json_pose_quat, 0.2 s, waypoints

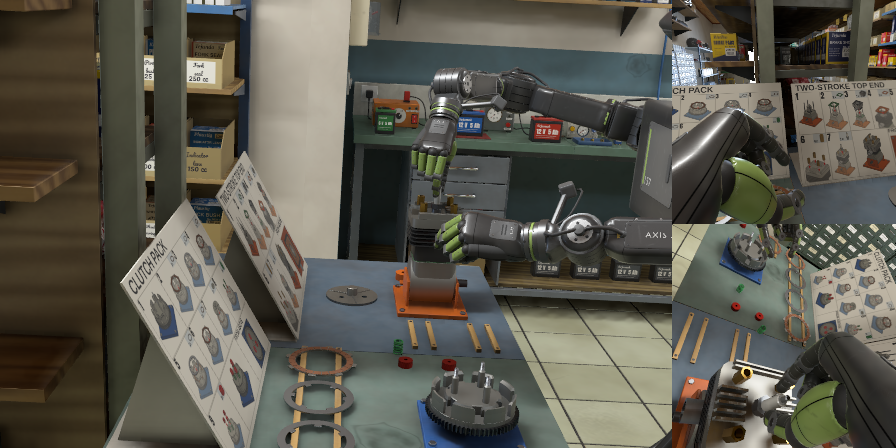R 530 -6 247, 1 -1 -100, 34 94 -1, 10, tips 15 29 125, 16 64 126, 7 45 73, -10 40 66, -22 40 58. L 539 305 216, 46 -63 -63, -86 -15 -48, 15, tips 15 -26 124, 15 -68 125, 6 -43 74, -10 -40 66, -21 -39 60. Base. Camera 733 1591 611, 0 -96 -27, -100 -1 5
{"right": {"position": [0.530, -0.006, 0.247], "rotation": [0.005, 0.172, 0.985, -0.004], "gripper": 0.010, "thumb": [0.015, 0.029, 0.125], "index": [0.016, 0.064, 0.126], "middle": [0.007, 0.045, 0.073], "ring": [-0.010, 0.040, 0.066], "little": [-0.022, 0.040, 0.058]}, "left": {"position": [0.539, 0.305, 0.216], "rotation": [0.057, 0.627, -0.648, 0.429], "gripper": 0.015, "thumb": [0.015, -0.026, 0.124], "index": [0.015, -0.068, 0.125], "middle": [0.006, -0.043, 0.074], "ring": [-0.010, -0.040, 0.066], "little": [-0.021, -0.039, 0.060]}, "base": [0.000, 0.000, 0.000]}

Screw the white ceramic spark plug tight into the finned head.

{"right": {"position": [0.529, -0.005, 0.246], "rotation": [0.005, 0.038, 0.999, -0.003], "gripper": 0.009, "thumb": [0.016, 0.029, 0.125], "middle": [0.007, 0.044, 0.073], "ring": [-0.010, 0.040, 0.065], "little": [-0.022, 0.040, 0.059]}, "left": {"thumb": [0.015, -0.025, 0.125], "index": [0.015, -0.069, 0.125], "little": [-0.021, -0.039, 0.059]}}
